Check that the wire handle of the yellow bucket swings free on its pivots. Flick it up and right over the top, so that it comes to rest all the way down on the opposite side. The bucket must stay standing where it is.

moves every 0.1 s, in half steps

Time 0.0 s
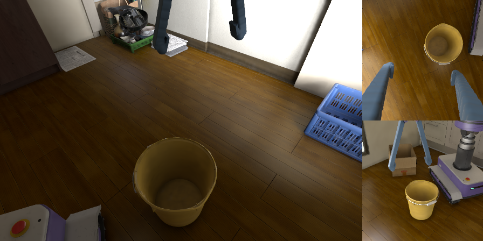C545 R511560381500600501404500471190e470363338

R500498500500500500460
R489508502497498499460
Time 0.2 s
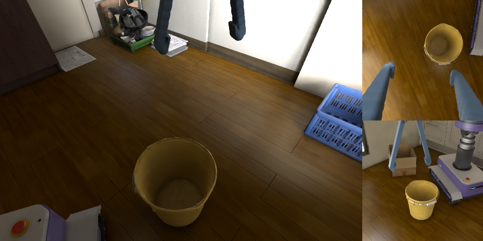C545 R511560381500600500404500471174e470363339

R471526505494496501460
R451548507488494500460
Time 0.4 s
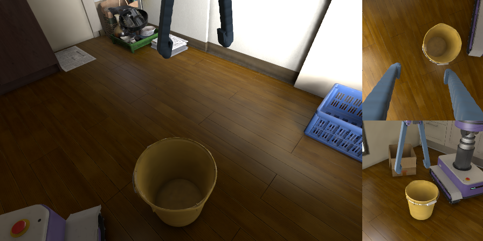C545 R507564382500600497405499469136e469366341

R439566510485492497460
R431576512482490497460
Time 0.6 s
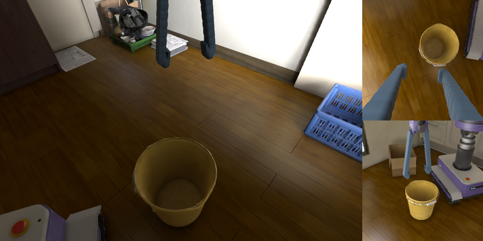C545 R499572383501600490406497466101e465372348

R430580511481490495460
R433580511483488491460
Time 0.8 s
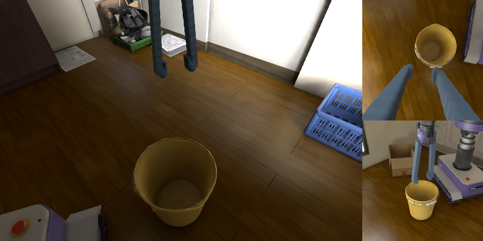C545 R490584384505598481408497461050e455386359

R436582509483486487460
R440586507482486485460
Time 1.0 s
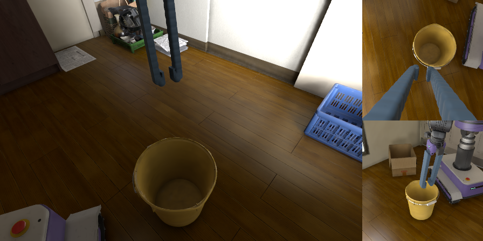C545 R485591385509597476409498458016e451391363

R444588507483486482475
R450590506485486479500
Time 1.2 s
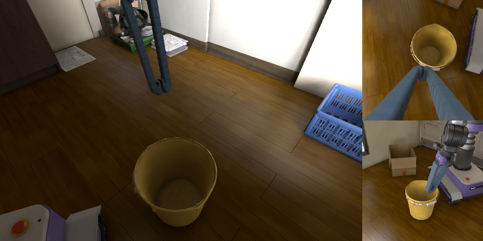C545 R479601386517594470412501453000e441404370

R454594504488486475500
R462594501491484473500
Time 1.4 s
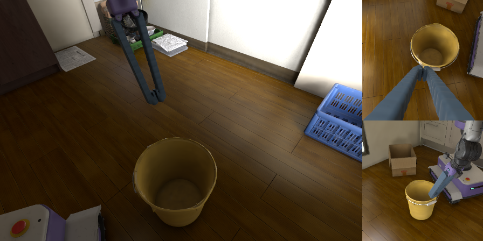C545 R474612386527590466415506448000e431417376

R470592496495482471500
R481588495498484469500
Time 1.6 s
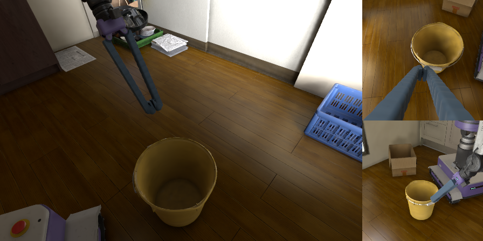C545 R471622385539585465419514443000e420431379

R490582494501486469500
R497566495502488476500
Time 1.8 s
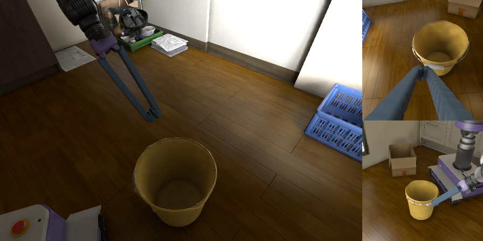C545 R469631385549580466424521439000e410444379

R501546495503490482500
R502528496505492488500
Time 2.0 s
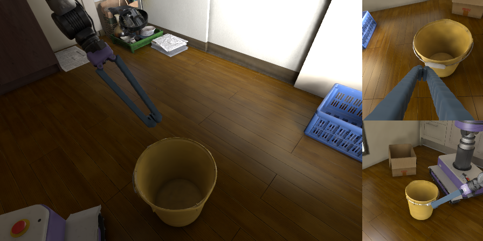C545 R470636384555577468427526437000e405453378

hold
hold
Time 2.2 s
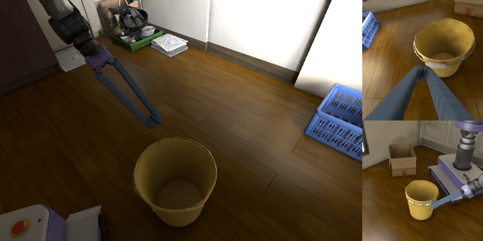C545 R470637384557577470428528436000e403455378

hold
hold
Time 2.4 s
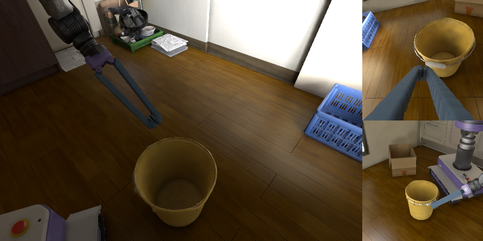C545 R470637384556577470428528436000e403455378

hold
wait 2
R501496497
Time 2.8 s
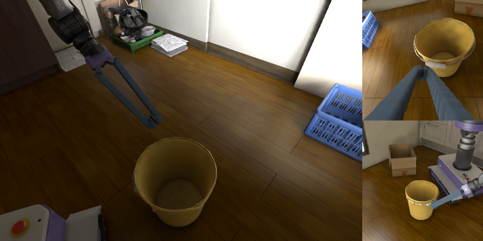C545 R470637384556577470428528436000e403454378

hold
R500496500
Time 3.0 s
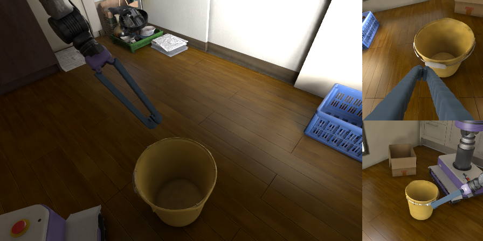C545 R470637384556577470428528436000e403454378

hold
R499504498
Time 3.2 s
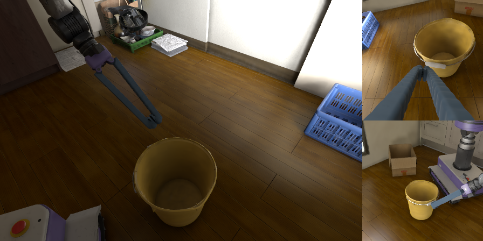C545 R470637384556577470428528437000e403455378

R501538490
R502574480
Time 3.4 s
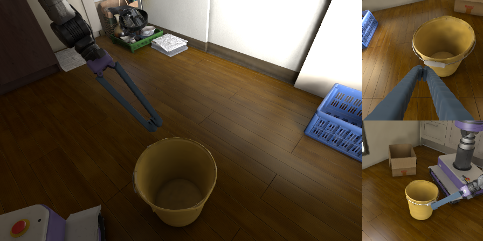C545 R470643382556577469428527437000e403458377

R507582475502500499500
R511568475
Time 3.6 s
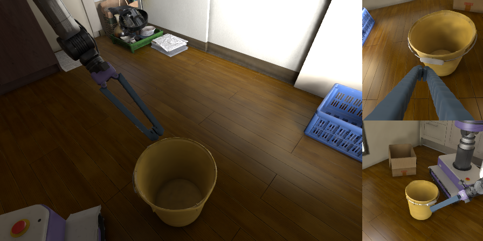C545 R471652380556577469427527437000e403469373

R516542472
R519516468
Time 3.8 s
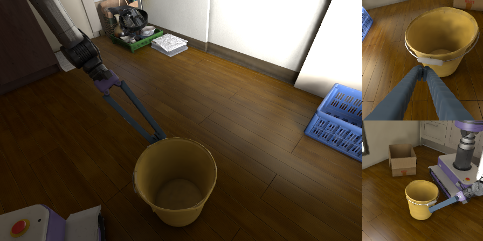C545 R473656376556577469428528437000e404474370

R511482480
R504456491
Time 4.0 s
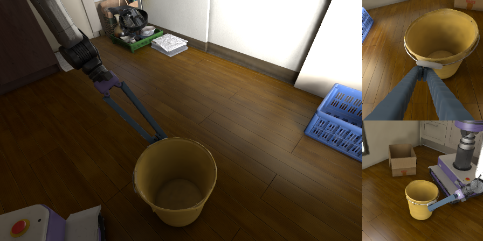C545 R474653375557577471428529437000e406471371

R502430499
R502414496
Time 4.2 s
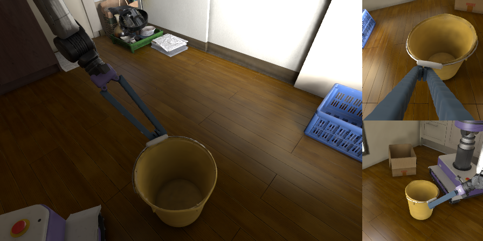C545 R474645374557577472428529436000e407463374

R506400487
R514394473
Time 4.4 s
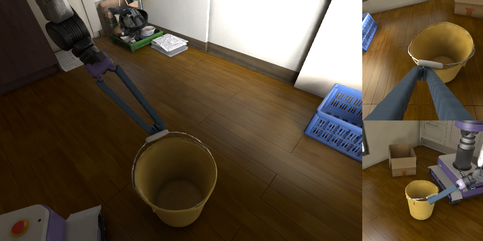C545 R475634372557578472429529436000e409450378

R528396453
R540406430
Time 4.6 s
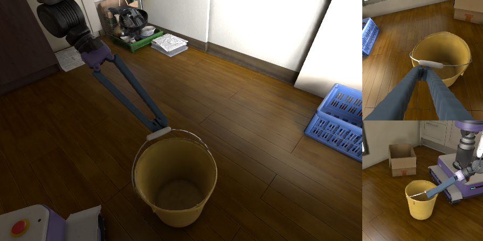C545 R478623367556578472429529436000e413437380

R551426408
R559448394
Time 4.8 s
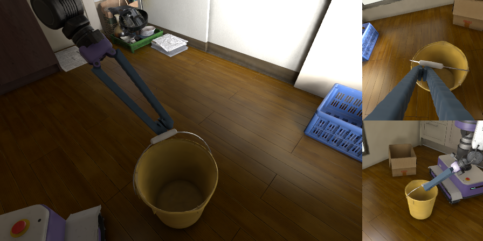C545 R484616356556578472428529437000e420428379

R566478386
R564504387
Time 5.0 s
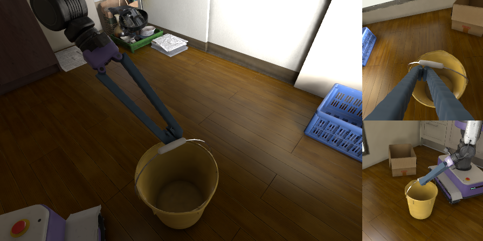C545 R491615343556578471428528437000e430424375

R552522405
R535524433
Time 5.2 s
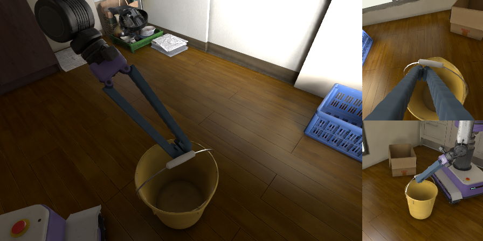C545 R497618334556578471428528437000e439427371

R519514466
R505504488
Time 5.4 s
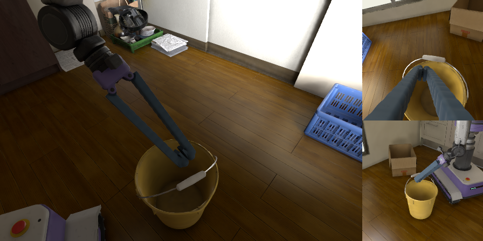C545 R498620331556577470428528437000e443430369

hold
hold
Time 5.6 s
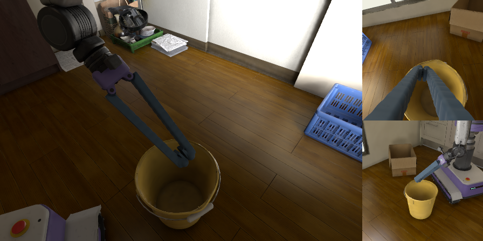C545 R498620331556577470428528437000e442430369

hold
hold
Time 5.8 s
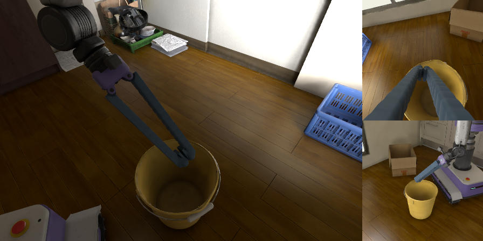C545 R498620331556577470428528437000e442431369

hold
R501498502
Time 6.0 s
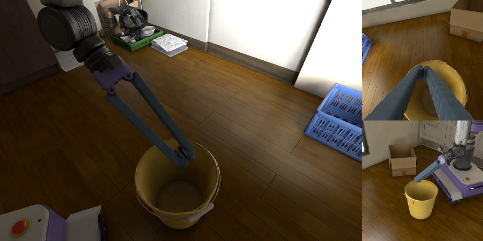C545 R498620331556577470428528437000e442431369

hold
hold
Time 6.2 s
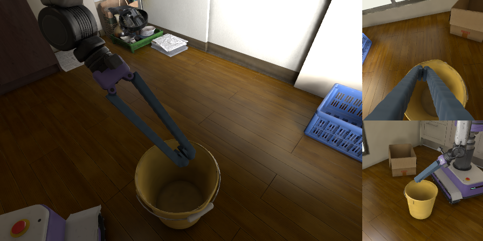C545 R498620331556577470428528437000e442431369

hold
R494468501500500500540
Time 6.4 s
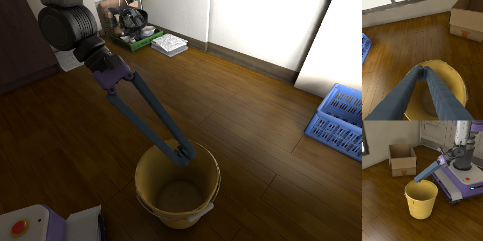C545 R498619331556577470428528437000e442431369

R487434505500500500540
R483410510500500500540
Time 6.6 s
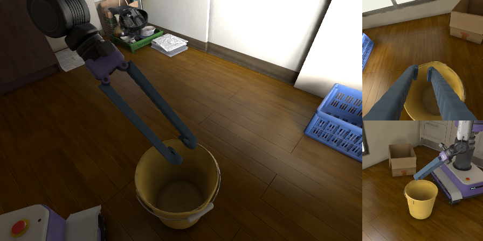C545 R496610332557577471428529437045e441424371

R481400511500502500540
R479392512498502501540
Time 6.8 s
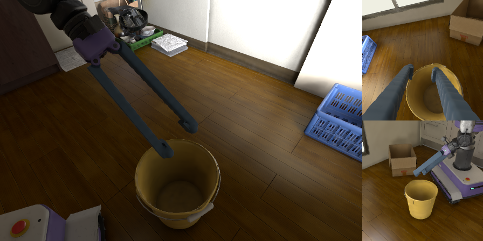C545 R494599334557577471428529437076e439413372

R480394509497502499540
R483410507497502499540
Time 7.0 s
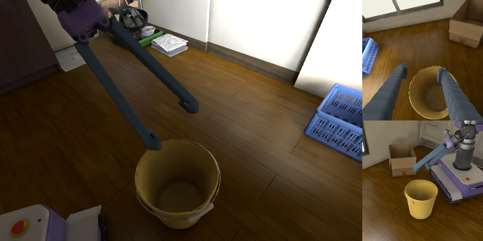C545 R492588335557577471428529437115e436401373

R485426506497502499540
R492458502497502499540
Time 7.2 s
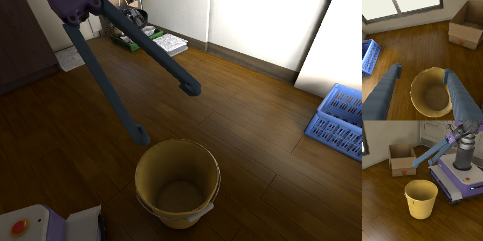C545 R490581336557577471428529437153e434393373

R497486499497502499540
R502498499498502501523
